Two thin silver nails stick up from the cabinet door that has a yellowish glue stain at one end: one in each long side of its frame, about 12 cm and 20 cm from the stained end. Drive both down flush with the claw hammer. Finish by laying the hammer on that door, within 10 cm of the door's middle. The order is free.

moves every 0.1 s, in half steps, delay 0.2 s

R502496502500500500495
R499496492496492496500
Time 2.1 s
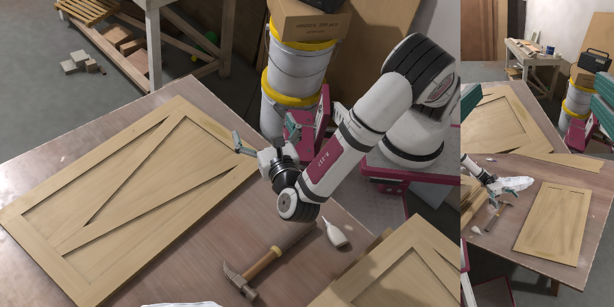C548 R535714465474507596595485526120e594636427

R494496474489480491490
R494494464485470489500
R494494462485468487495
R494496462485468487500
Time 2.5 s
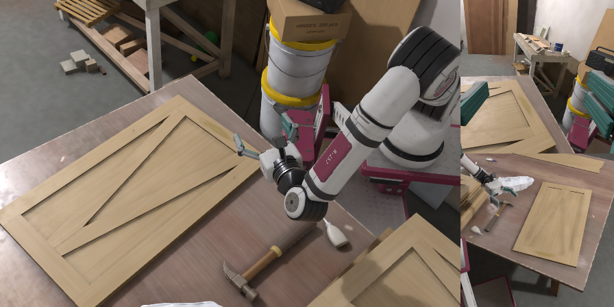C548 R534714460462515591590482540109e598631429

R494500462485468487494
R494504462485470487500
R494506462485470485495
R496508462485468487500
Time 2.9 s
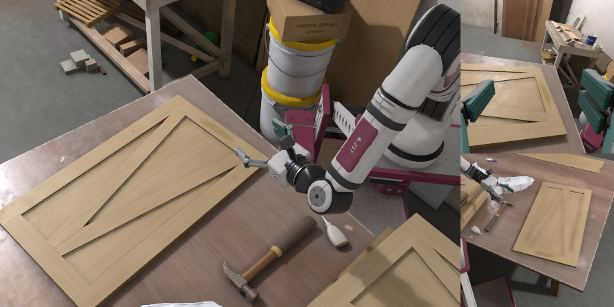C548 R533714452446527580578480559099e603626433

R496512462483468487494
R498516462483470487500
R498518462485468485495
R499520460485468485500
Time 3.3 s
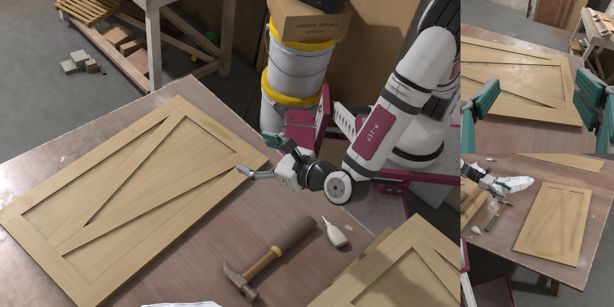C548 R532717444433541562560481577088e607620439

R500522462485468485495
R500524464487468485500
R502526466491470483496
R502528468495470480500
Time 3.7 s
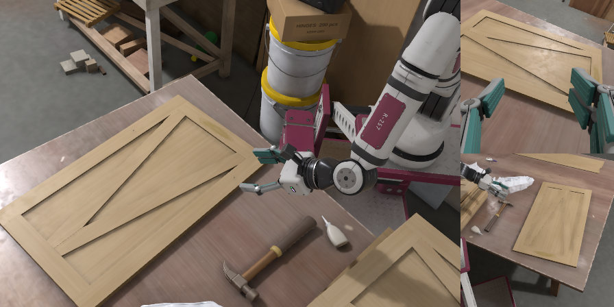C548 R531723434426555538536484592078e610616445

R504526470499468480496
R504526472501470480500
R504530472503470478496
R502532472503470478500
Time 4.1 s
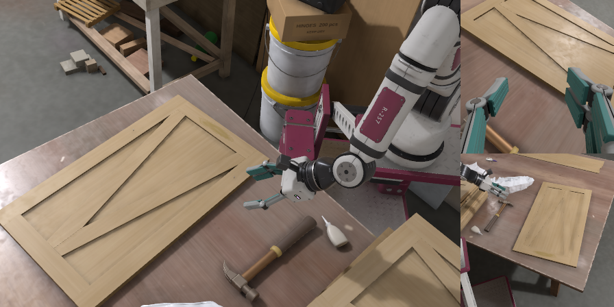C548 R532729428428565522514483597070e609615447

R504532472501470478496
R506534470503468478500
R504536472503468478496
R506538472503470478500
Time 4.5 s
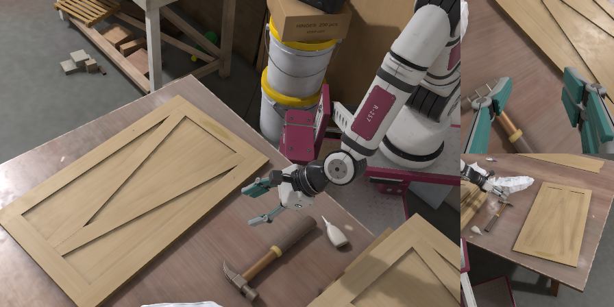C548 R532737421436576508489480597062e606616448

R506540474503472478496
R506540474503472478500
R508542473501470478496
R508544471501470480500
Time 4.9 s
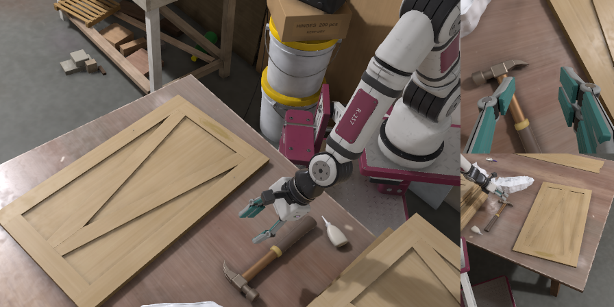C548 R533746415449586498464482592054e601619447

R508546473503470480497
R508544475503472480500
R507536480501476482500
R507528484501480486500
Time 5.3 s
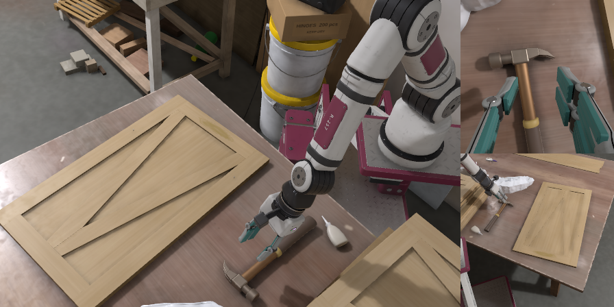C548 R535757408464593490443487581047e589624449

R505516490499486490500
R504508494500492494500
hold
hold
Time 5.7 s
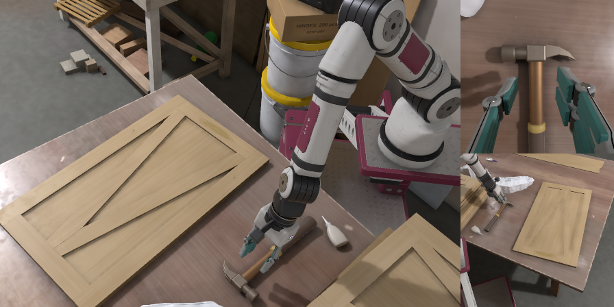C548 R536762405475596486432493573047e576631455

hold
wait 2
R502496502
R504494504
hold
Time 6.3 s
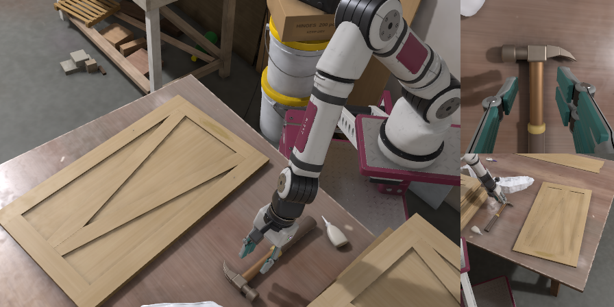C548 R536762405475596486431493572047e576632456

R500496502
hold
R500498500500500500497
R500508502501500492500
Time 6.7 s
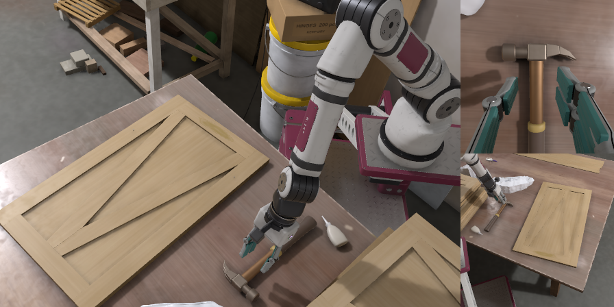C548 R536762405475596486431493572047e576631456

R500524506505500478497
R501534510506500470500
R501534508506500468500
R502534506504500470500
